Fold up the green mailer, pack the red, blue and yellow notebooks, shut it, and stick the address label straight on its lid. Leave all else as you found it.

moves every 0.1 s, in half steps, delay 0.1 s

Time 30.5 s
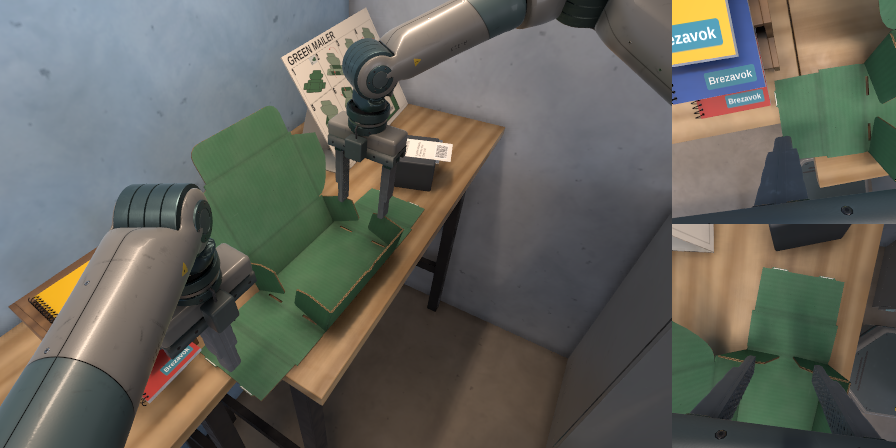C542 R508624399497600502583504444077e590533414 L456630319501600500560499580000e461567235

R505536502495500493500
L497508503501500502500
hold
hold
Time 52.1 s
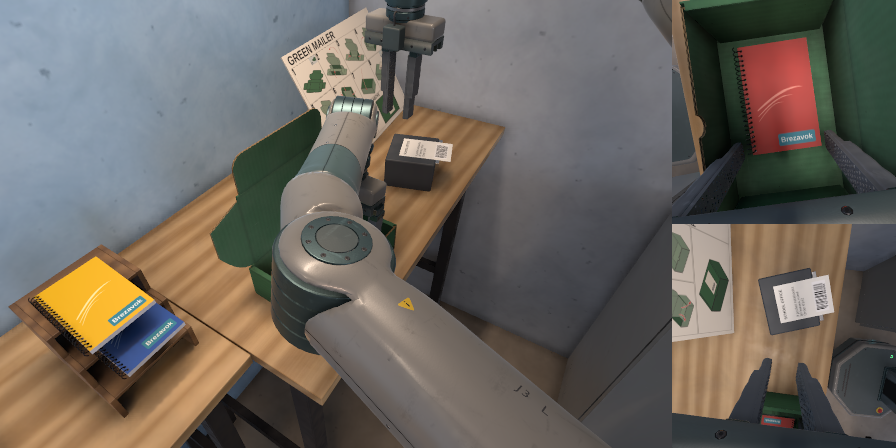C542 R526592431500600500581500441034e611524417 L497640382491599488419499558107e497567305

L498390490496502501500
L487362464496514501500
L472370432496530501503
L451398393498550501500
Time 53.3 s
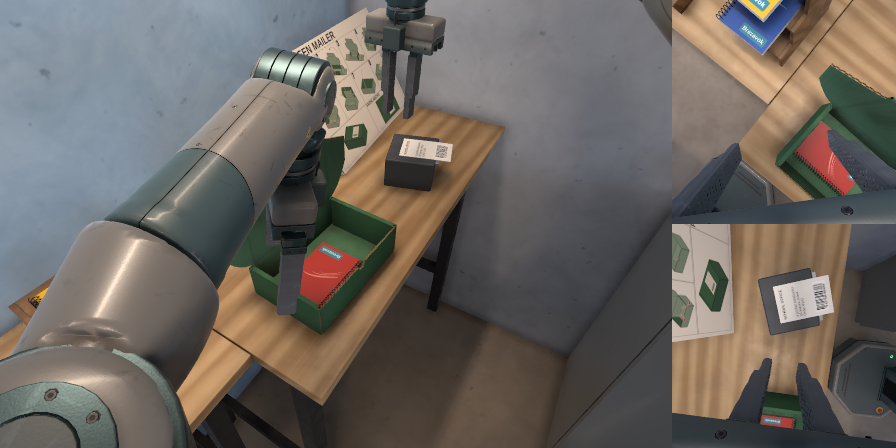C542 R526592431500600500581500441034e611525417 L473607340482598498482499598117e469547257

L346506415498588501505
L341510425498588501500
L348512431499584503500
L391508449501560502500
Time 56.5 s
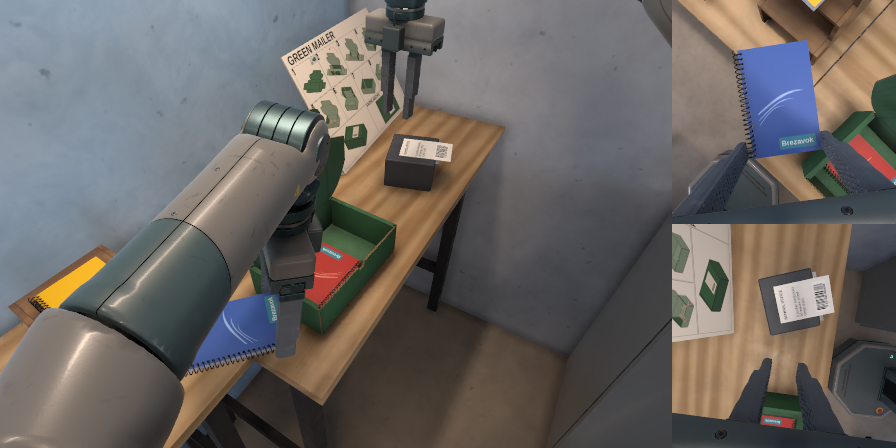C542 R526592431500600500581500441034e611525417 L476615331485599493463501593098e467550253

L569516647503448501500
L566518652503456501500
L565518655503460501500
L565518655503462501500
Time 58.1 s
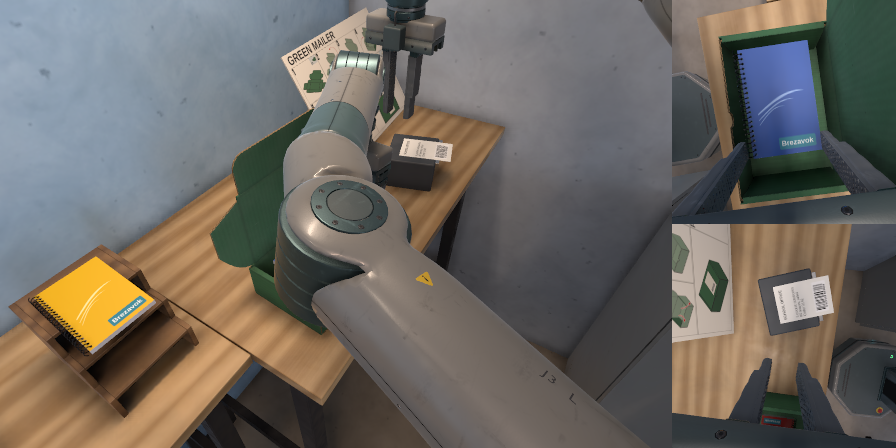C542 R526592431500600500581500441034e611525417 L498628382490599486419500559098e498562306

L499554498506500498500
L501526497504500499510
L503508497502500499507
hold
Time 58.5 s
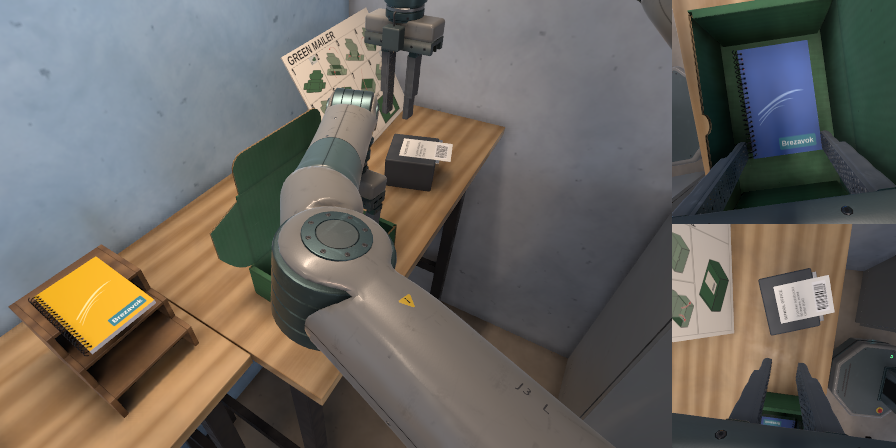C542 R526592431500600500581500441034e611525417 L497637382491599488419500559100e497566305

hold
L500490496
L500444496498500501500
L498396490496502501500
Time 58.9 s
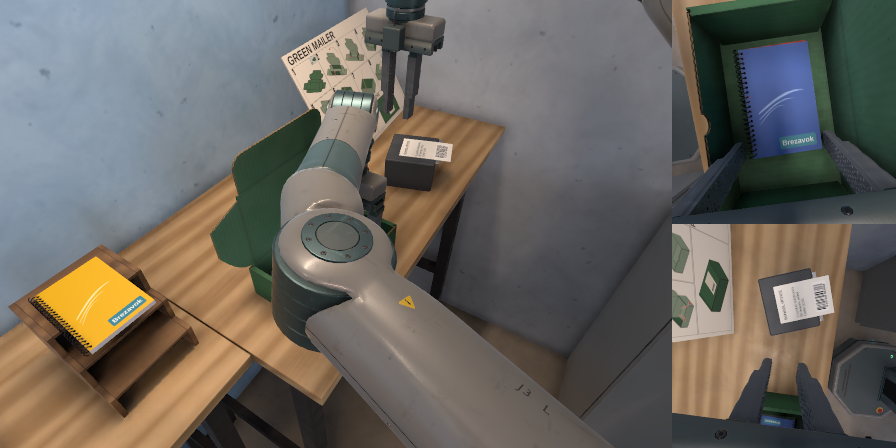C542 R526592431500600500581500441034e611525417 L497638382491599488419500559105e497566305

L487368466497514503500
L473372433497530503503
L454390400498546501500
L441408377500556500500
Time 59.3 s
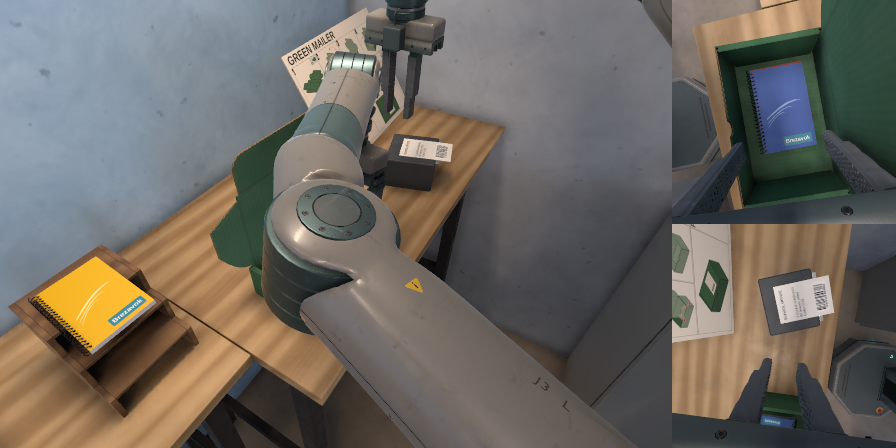C542 R526592431500600500581500441034e611525417 L496621379489599487423499563108e495555302

L436418366499562498500
L435422362499566498503
L433424363497566499500
L426430366498568501503
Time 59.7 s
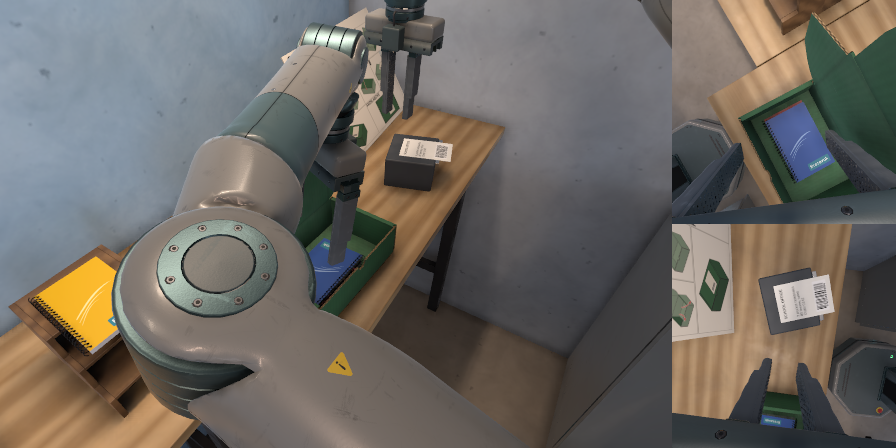C542 R526592431500600500581500441034e611525417 L486606359485599492447499585111e480546281

L409442374498570501500
L392454385498574501505e451496365
L371474403497576499500e459512381
L359488421498578501504e467520395
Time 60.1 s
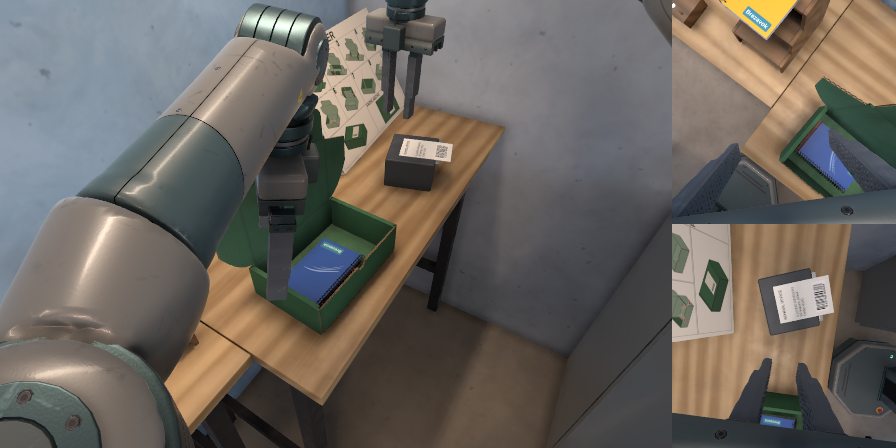C542 R526592431500600500581500441034e611525417 L472596339483598498484499599119e470543257

L350500433498578501500
L347506440500576500505
L344508444500576500500
L352508447501572502500
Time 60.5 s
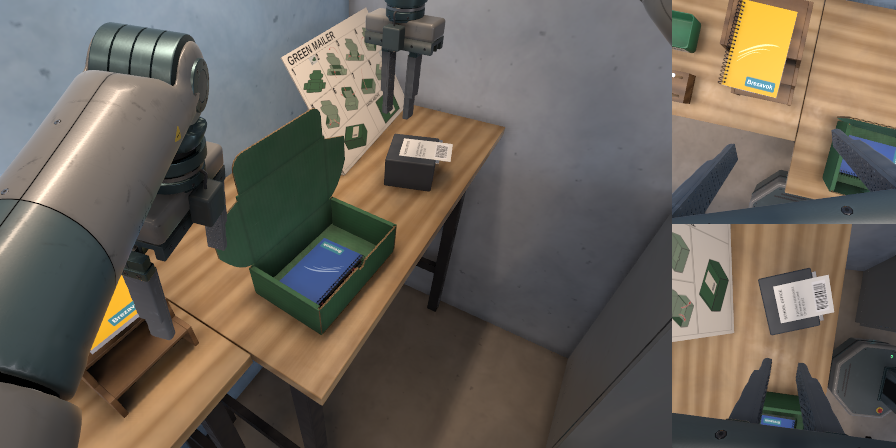C542 R526592431500600500581500441034e611525417 L445596326485599506532499595128e465548238

L393506461499552503500
L442504477
hold
L497498499501504502500
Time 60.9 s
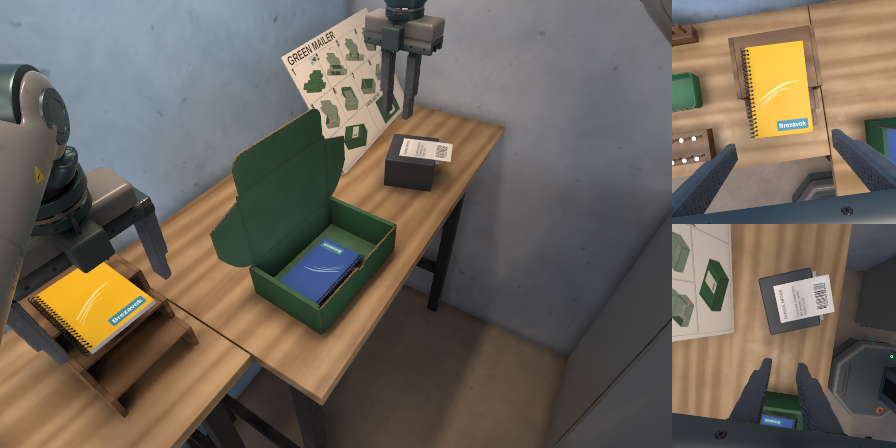C542 R526592431500600500581500441034e611524417 L429597320487599510556499583128e464550235

hold
hold
hold
L485538510501500502494
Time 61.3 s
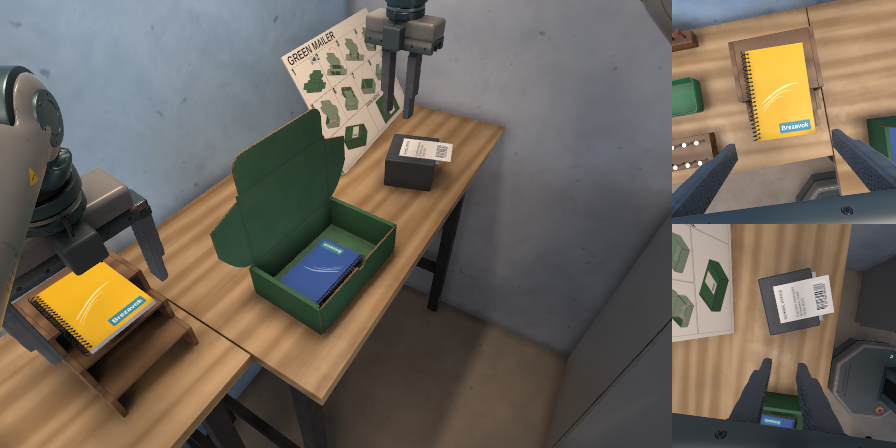C542 R526592431500600500581500441034e611524417 L428597320486599510558500582128e464551234

L472570521500498500486
L471574520
L482546513500500500479
hold
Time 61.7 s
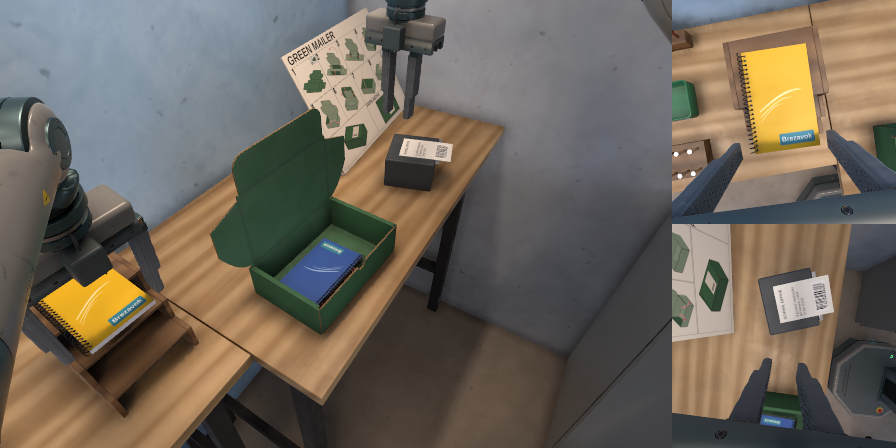C542 R526592431500600500581500441034e611524417 L424606323487599510557500582100e463556238

hold
hold
L503500497500500500493
L513490489500500500504
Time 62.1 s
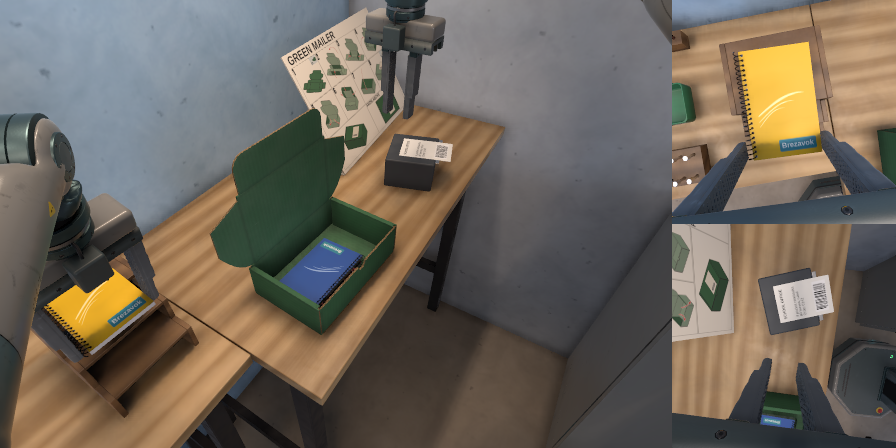C542 R526592431500600500581500441034e611524417 L424607323486598511558499582098e463556237

L532480482500496500500
L569476485500476500500
L605478494500454500500
L633486514499430498500
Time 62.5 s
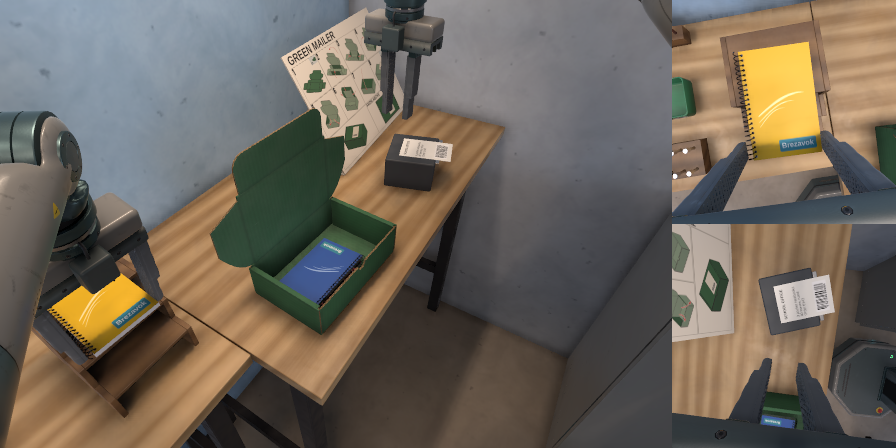C542 R526592431500600500581500441034e611524417 L428605322485598510555500584098e463555235

L646492530499414498500e512472553
L653496543499402498500e518468575
L658498549499396498500
L657500554499394498500
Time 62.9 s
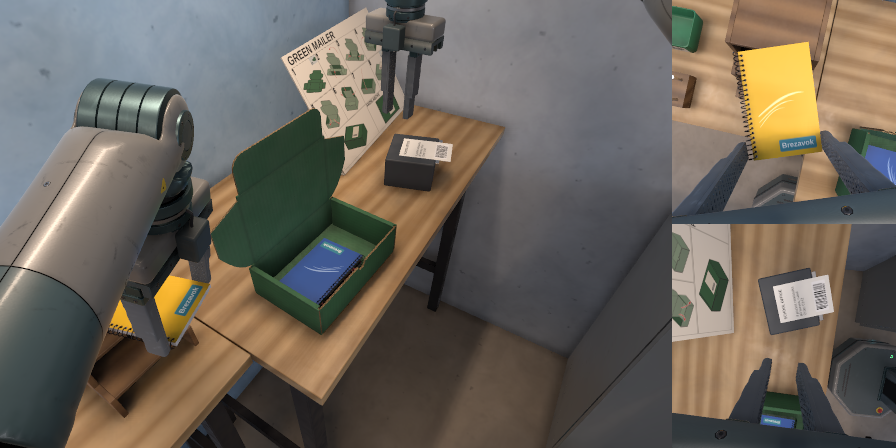C542 R526592431500600500581500441034e611525417 L453604327482598502507500600098e465549243

L652504562500396500500e541456615
L637514579500408500500e549462625
L618524596500424500500e557476634
L598536617502442499500
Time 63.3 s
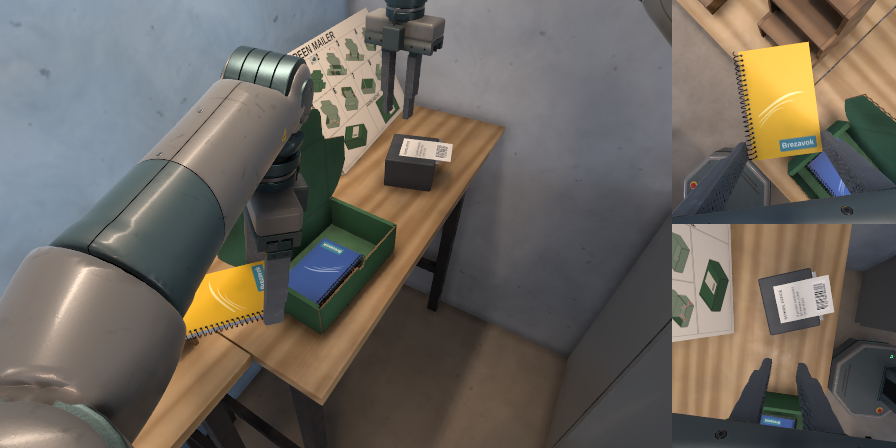C542 R526592431500600500581500441034e611525417 L474605336484598492458500591098e470544257

L579546630502454499500
L568552639503462501500
L562552641503464501500
L558552643503466501500
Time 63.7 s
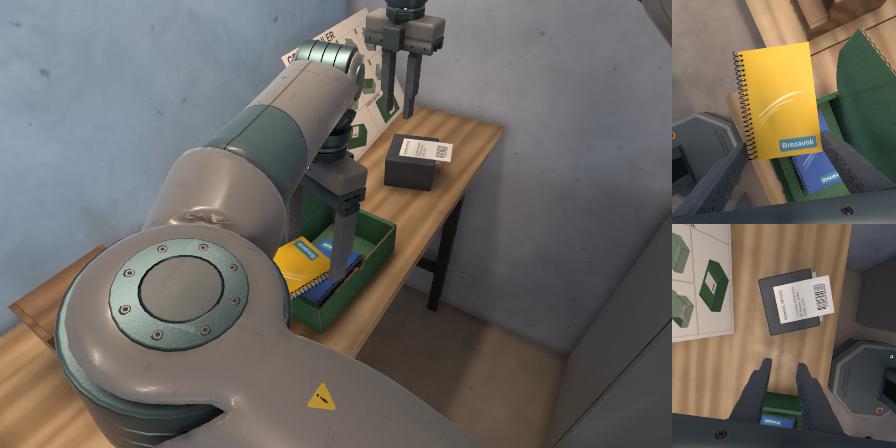C542 R526592431500600500581500441034e611525417 L488612356488598488433501574098e480546281

L556550637503466501500
L543538601503476501500
L524520557
hold
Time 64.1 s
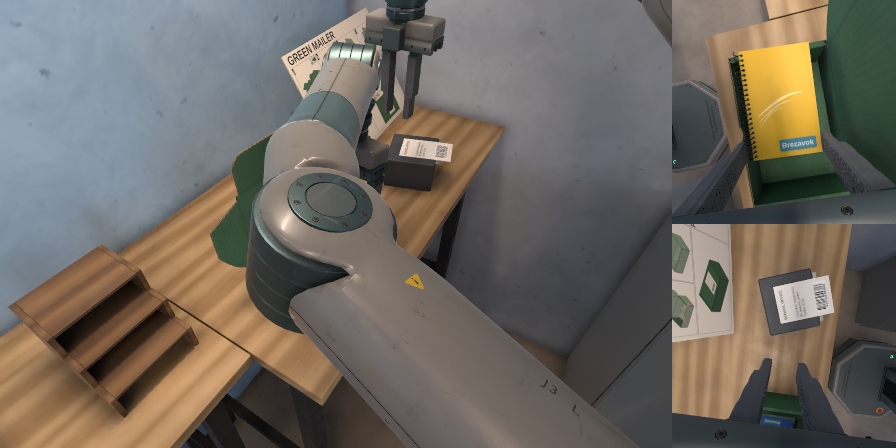C542 R526592431500600500581500441034e611525417 L497620379491598485420501560098e497553303

hold
hold
hold
hold
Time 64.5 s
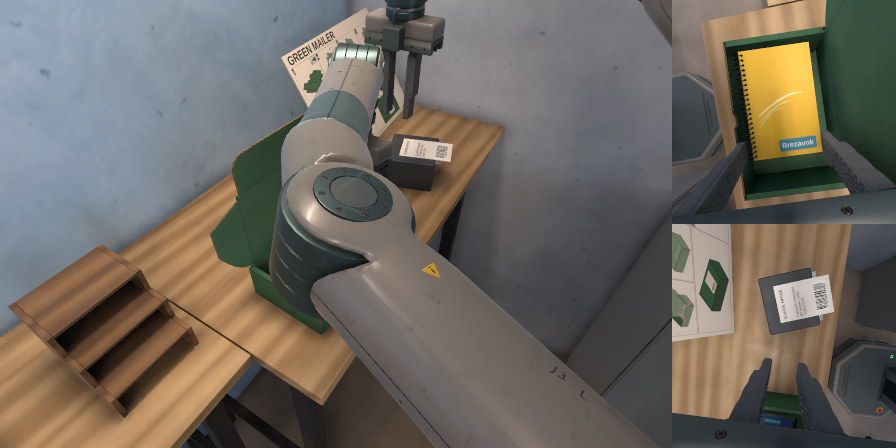C542 R526592431500600500581500441034e611525417 L498621381490599486419500559098e499554305

L503498497
hold
L502496493
hold
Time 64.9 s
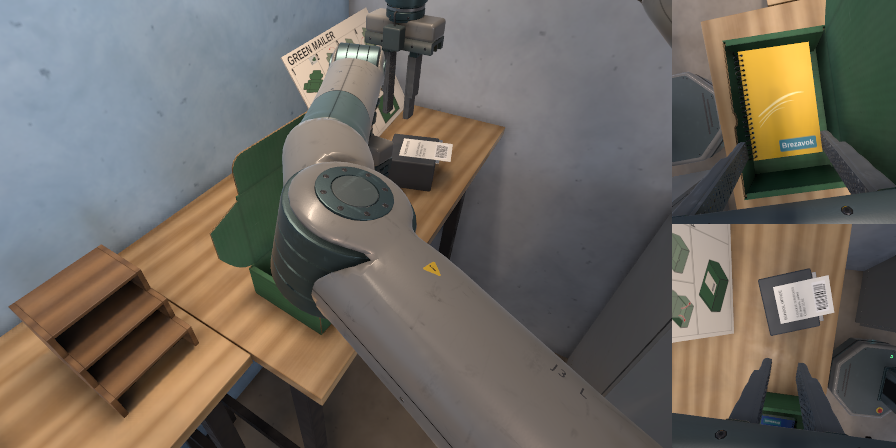C542 R526592431500600500581500441034e611525417 L498621381490599486419500559098e499554305

hold
hold
L496536500
L491570504500498500500
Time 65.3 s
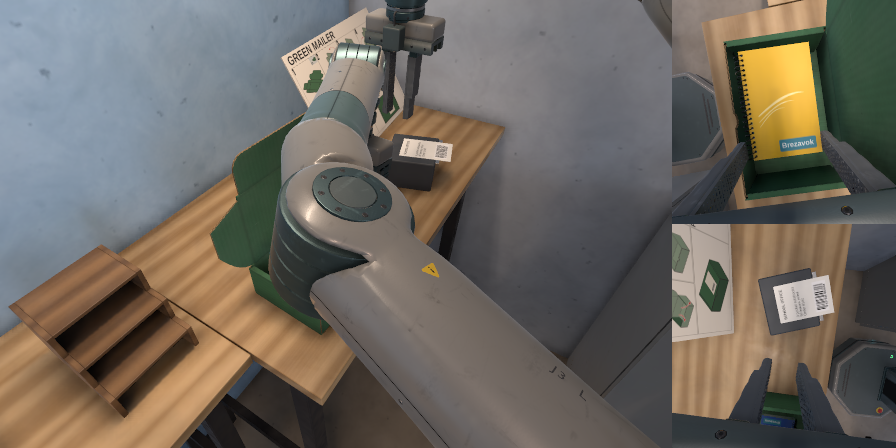C542 R526592431500600500581500441034e611525417 L498621381490599486419500559098e499554305

L491586504502498499500
L494570502504498499500
L499542498
L500518496504500499510
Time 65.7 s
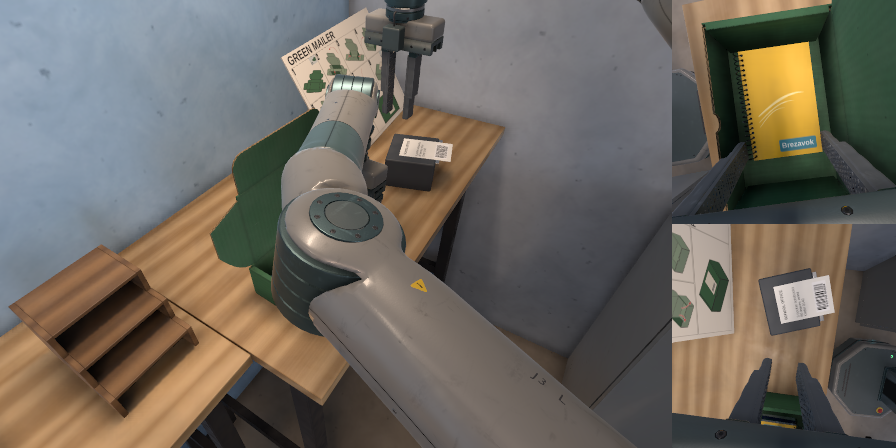C542 R526592431500600500581500441034e611525417 L497633382491599487419500558098e498561305

L502506495502500499507
hold
hold
L499490498
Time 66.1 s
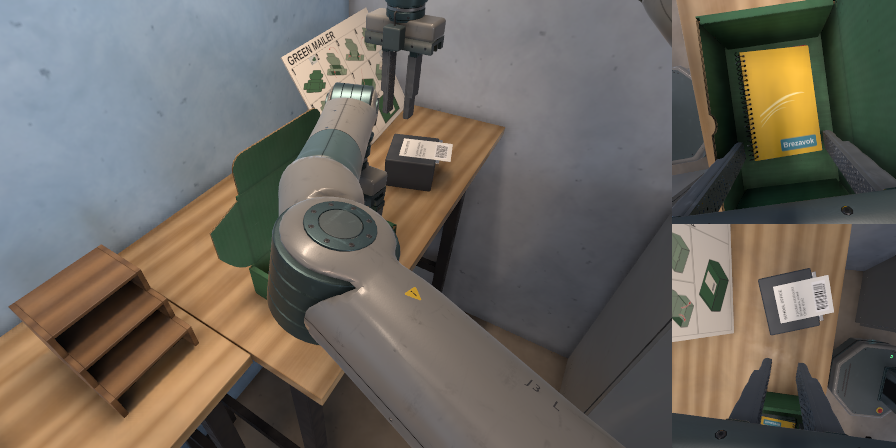C542 R526592431500600500581500441034e611525417 L497635382491599488419500558105e497562305

L500446496498500501500
L498398488496500501493
L481376460502500499500
R500496494 L460382429509500495492
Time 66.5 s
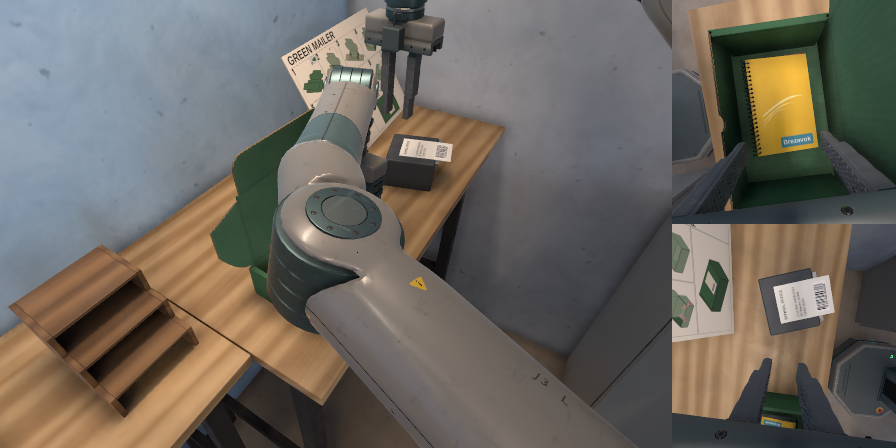C542 R526592431500600500581500441034e611525417 L497626381491599487419500558098e498559305

R478492483 L441400400514500491500
R456486468 L429412386517500487493
R439482457 L425418381517500487500
R434482455 L423422382520500484483
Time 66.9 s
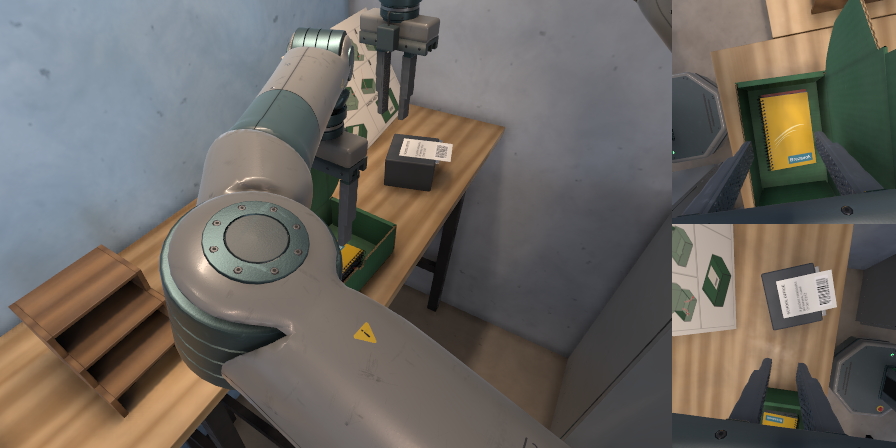C542 R522591428500600500581500441034e608524416 L488610367495600494419499558083e485548288

R434482455 L415426393526500479500e421490344
R434482456 L403430406536500471479
R432484455 L386438426548500463500
R430490456500498500500 L376446444556500457489
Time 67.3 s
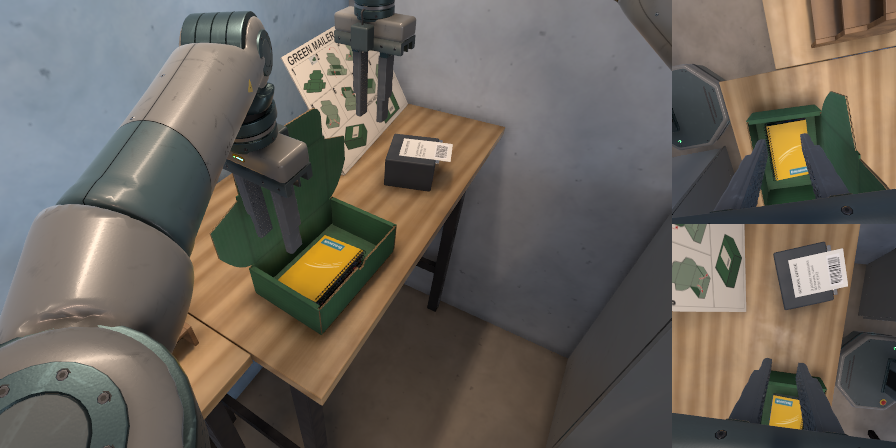C542 R511588422500600500581500441034e598523412 L473598351507599511419500558045e471546263

R429506460 L373472475553500460500
R435520469e428516467 L381494502544500470500
R454520481 L418508516527500481500
L458506514
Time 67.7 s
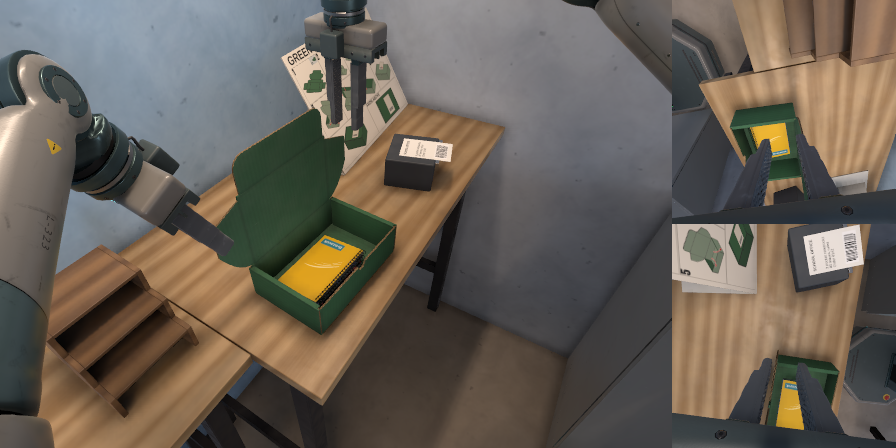C542 R499590415501600500581499442034e584524406 L451594347529588539419501559034e464558245

hold
hold
R503496497501500502500
hold
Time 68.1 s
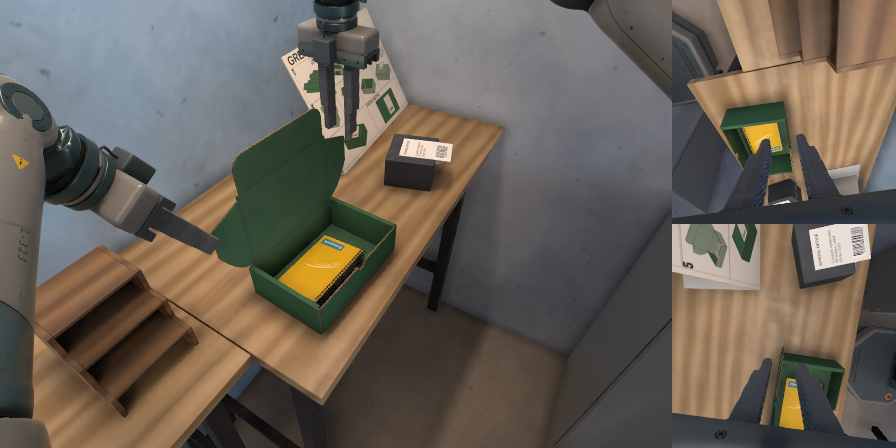C542 R498590415500600500581500442034e583524405 L450594348530587541419500559034e464559245

hold
hold
hold
L504496500
hold
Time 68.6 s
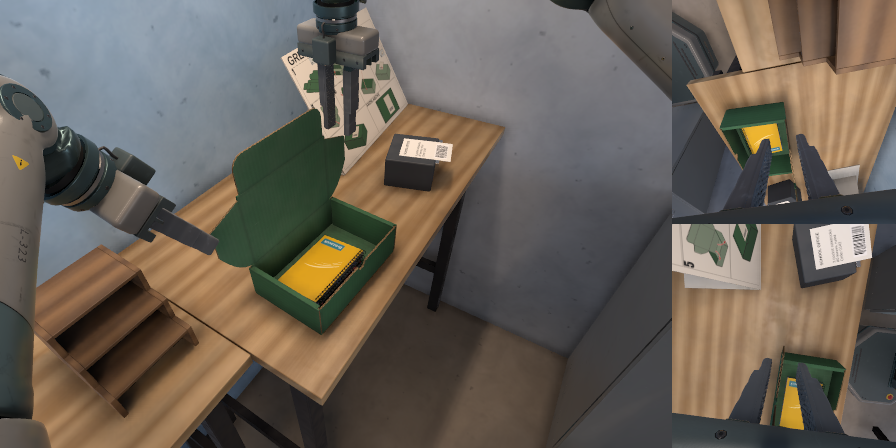C542 R498591415500600500581500442034e583524405 L450594348529587540419500558034e464559245

hold
hold
hold
R502522499497502499500 L512530515499500498500
R502544499497502497496 L520558529499502496496
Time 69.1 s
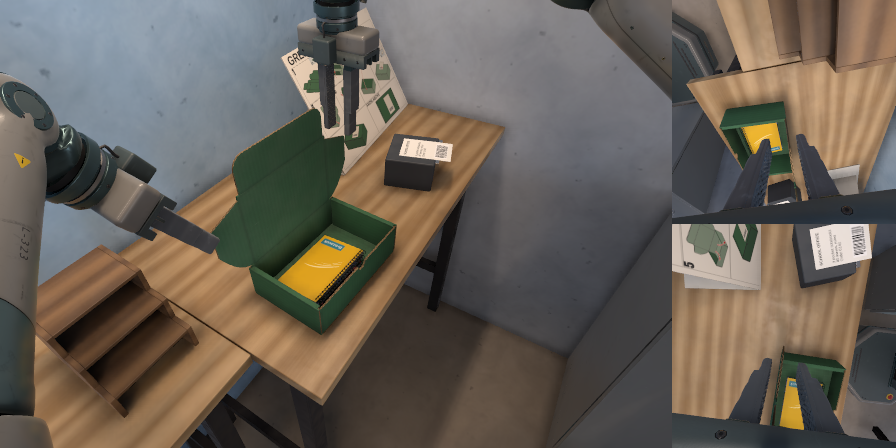C542 R498590415500600500581500442034e583524405 L450594348529587540419500558034e464559245

R502558499496502495500 L522572535
R502556499499500496490 L518560532499502498490
R502538499 L515538518
R503518497500500500480 L511516507500500500480
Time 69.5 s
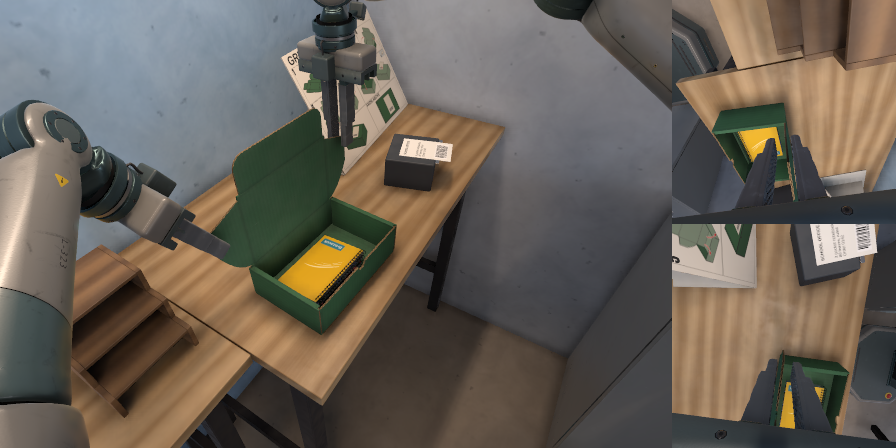C542 R498599415502600498581497441020e582529407 L453605353532586539420502559020e464565250

hold
R505502496500504500500 L505500496500496500500
R508502493500518500500 L509500495500482500500
R514502486501536502500 L516500492500464500500e492492450
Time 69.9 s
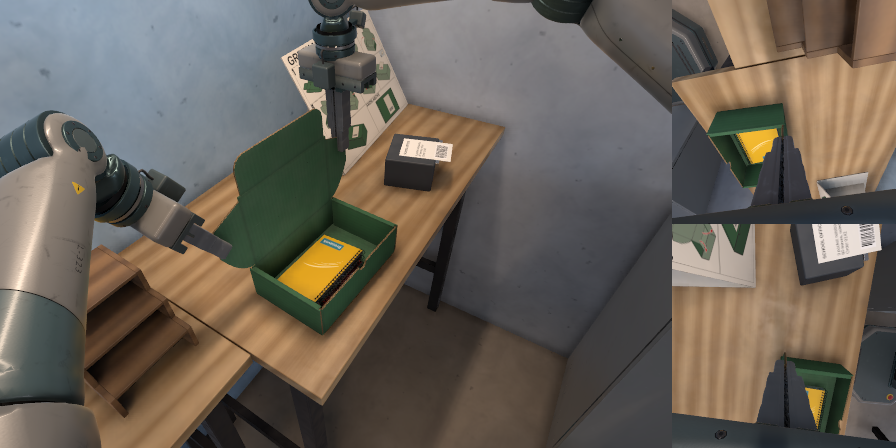C542 R498600415502600499580498441002e582529407 L453606354531586540419502559002e464565250

R520502480503558501500 L525500488501442502500e489474427
R522502473503574501500e515474494 L533500485501426502500e492466422
R522502468501586502500e514470491 L540500487501416502500
R517502466500590500500 L542500493500412500500
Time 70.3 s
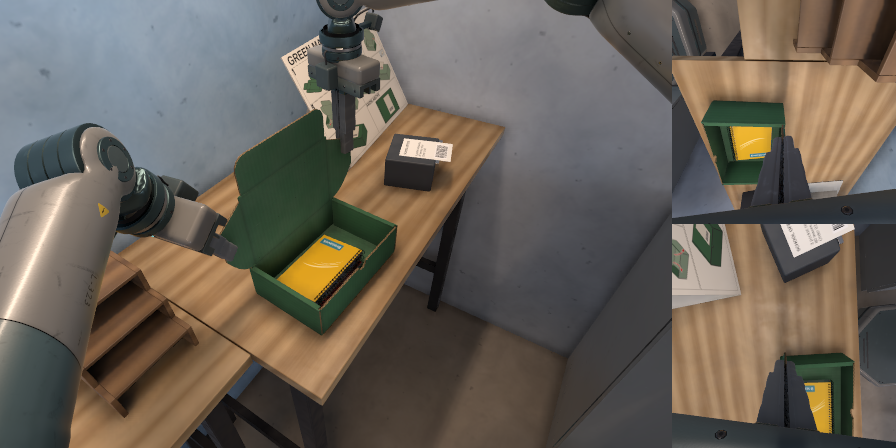C542 R500600413500600500562500422002e585526408 L456606352518586547406500535002e462562238

R514502465500590500500 L542500497500412500500
R510502464500590500500 L542500503500412500500
R507502461501590502500 L541500508500412500500e516442541
R504504460501590504500 L540502510503414501500e522436562
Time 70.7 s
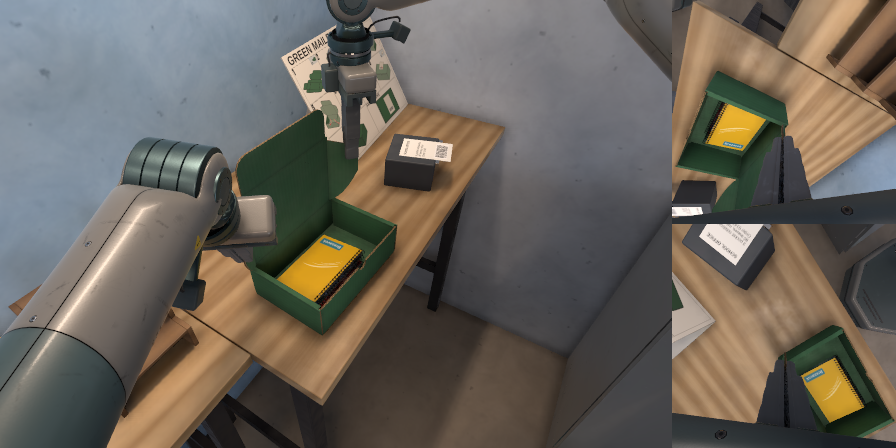C542 R503601408499600500518501402002e588521406 L462606351492586551401499486002e463554233

R505506457504588509500 L541506512506414504500
R505508457506586515500e512450470 L541508512512416508500
R509516456510582526500e528452479 L542516510519422516500
R513522456514574537500e542450480 L541522508528428524500
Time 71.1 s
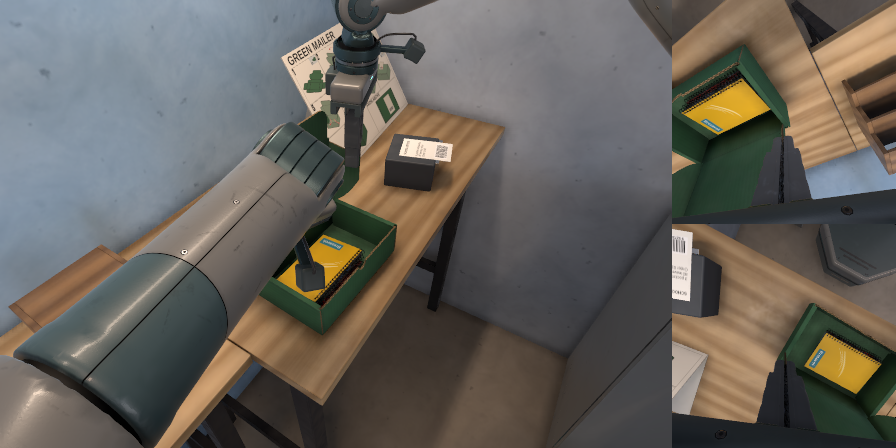C542 R503601400494600505463502407002e591511401 L470607353462582543423498436002e467543246

R519528461520554546500e547446478 L537528501535448530500
R527534469524530546500e540440465 L530532495535470536500
R531536475530510544500e526442456 L523534487532492539500
R533536481533492537500e515464471 L515534484526508541500
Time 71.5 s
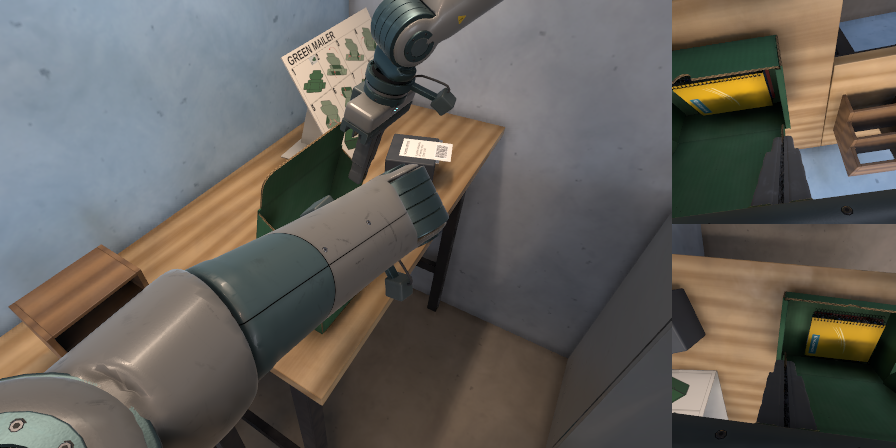C542 R505605395475595518439499421002e598504398 L475610354439567543443501418002e469545257

R533536485535480530500e510498505 L509532479518520542500
R524526491528480517500e504518522 L506522483509518531500
R513514495516488509510 L505514490505510518500
R505504496505496502509 L502504495
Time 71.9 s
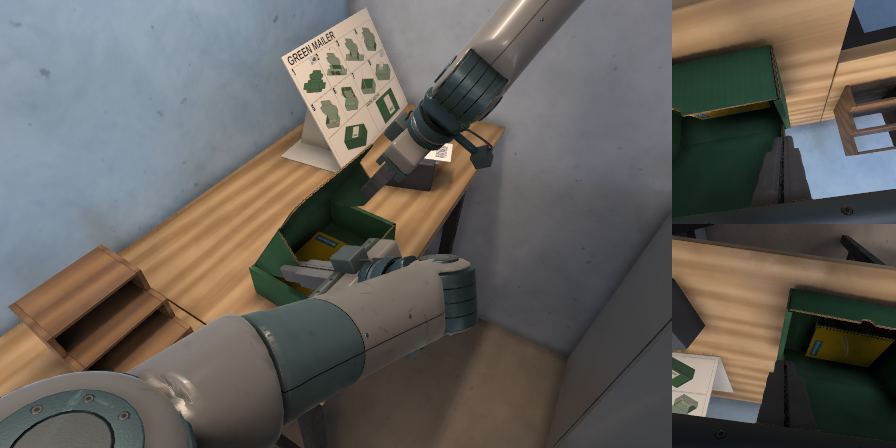C542 R510611393455583533445503417002e601500396 L477616351430544555437497422002e469552260

hold
hold
R503496497
R523472498e534506521
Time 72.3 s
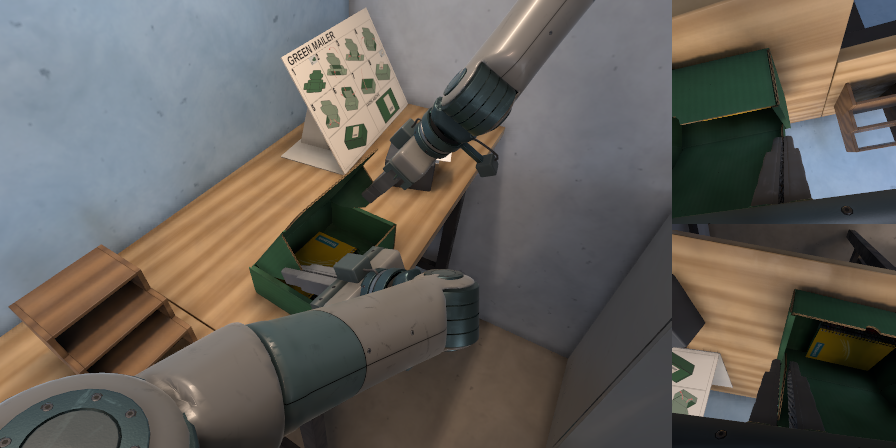C542 R511612393453582534446504416011e601501397 L477616351429542557436496423002e468553260

R549440499500498500508e580514542
R557424510502486493500e610520554
R547424529503468484508e613534560
R523434538503452475500e587552561
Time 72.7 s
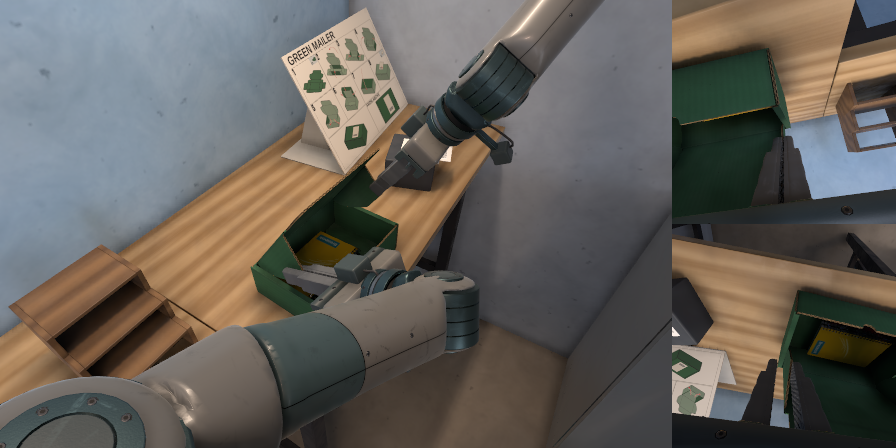C542 R516605393453582533448504415020e611503402 L478616351430542558435497424002e468553259

R494440528502440471500e549568563
R477446517503432469508e512580560
R467444510504426466500e478586555
R467440508505420464510e452580544
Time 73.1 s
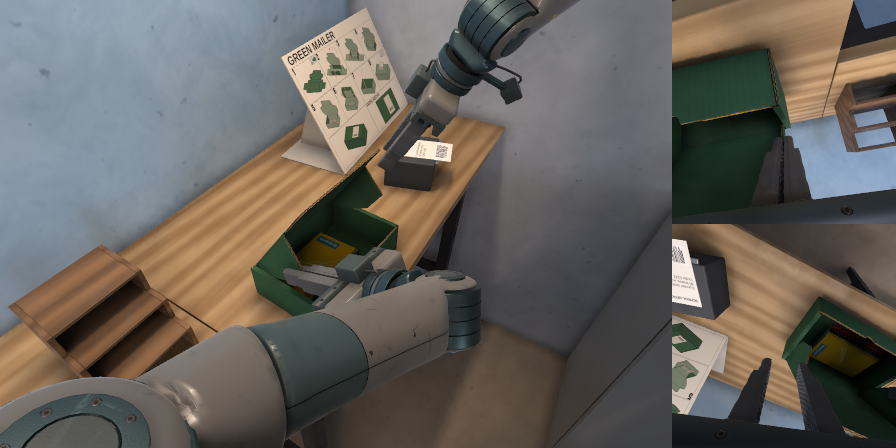C542 R517595398458588521476512404035e622512412 L478616350430542557436496423002e468553259

R458440497504412460500e418554516
R444444483503408458510
R423456454503406458500
R405470425504410460509
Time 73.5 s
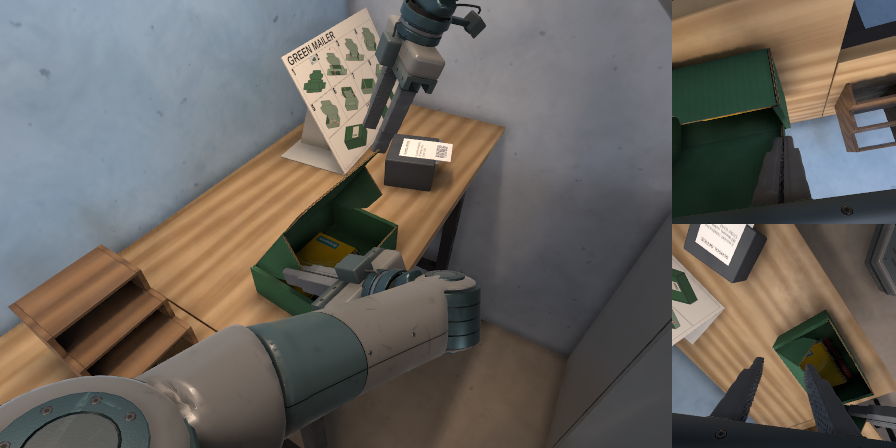C542 R511586399472596506525514404055e612522416 L478616351429542557436496423002e468553259

R398484406505414462500
R401494396505418464500
R434506410505436473500
R476518430503460484500e427506453
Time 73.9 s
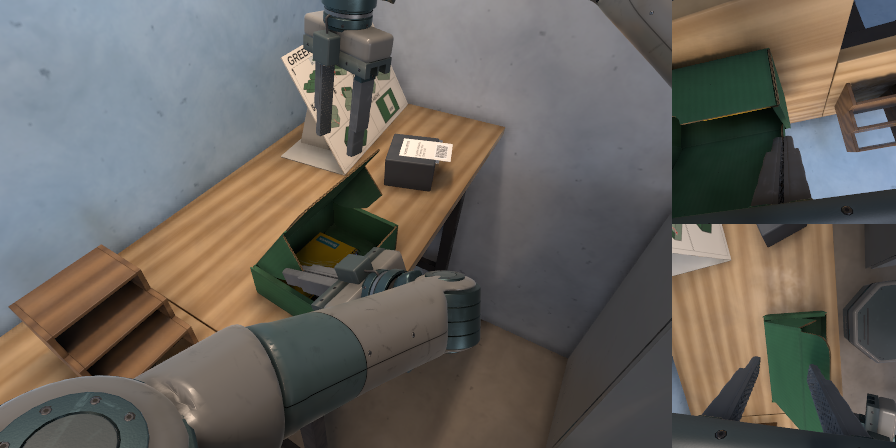C542 R495582387493600499569504428064e583522404 L477616351429542557436496423002e468553260

R507520457
hold
hold
L500500500
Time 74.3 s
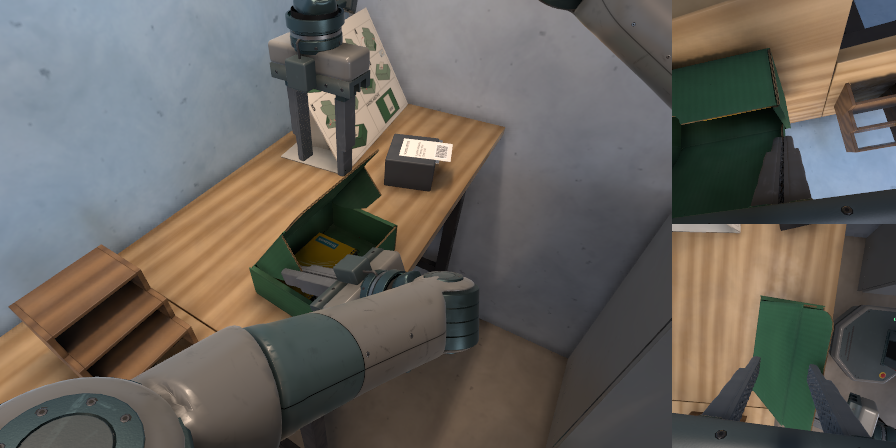C542 R492585377500600500581500441064e575522398 L477616350429542557436496423002e468553259

L500500500498500501500
hold
hold
hold
R499500498
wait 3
